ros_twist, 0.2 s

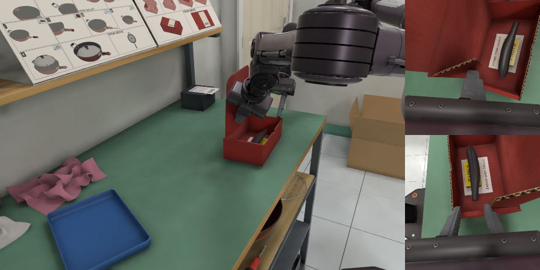R 493 -111 86, 2 58 -82, 100 -3 0, 40. L 538 83 137, 45 -40 -80, -89 -17 -42, 0. Base. Camera 230 885 512, 42 -79 -44, -89 -45 -5

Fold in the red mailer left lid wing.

right_twist: {linear: {x: 0.000, y: -0.002, z: 0.000}, angular: {x: 0.00, y: 0.00, z: 0.00}}
right_gripper: {position: 0.040}
left_twist: {linear: {x: 0.083, y: -0.095, z: 0.005}, angular: {x: 0.48, y: -0.05, z: -0.01}}
left_gripper: {position: 0.000}
cmd_vel: {linear: {x: 0.000, y: 0.000}, angular: {z: 0.00}}
